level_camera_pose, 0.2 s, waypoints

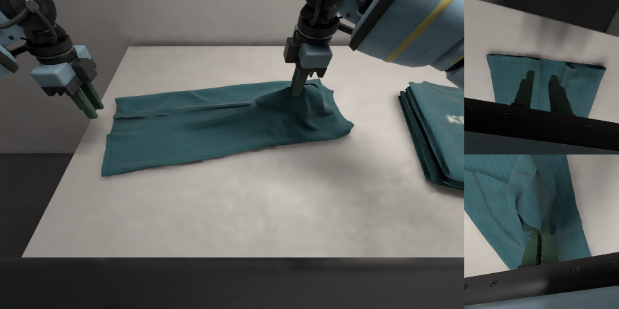R 151 312 385, 0 100 1, 0 1 -100, 4. L -326 336 345, 1 99 -10, 0 10 99, 24. Base. Head 0 57. Camera 1229, 0 84 54, 100 0 0
R538578346500600501500501400004 L418584336501599490500510599024 B500500500 E500500

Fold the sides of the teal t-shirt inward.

R538575339500600500501500400003
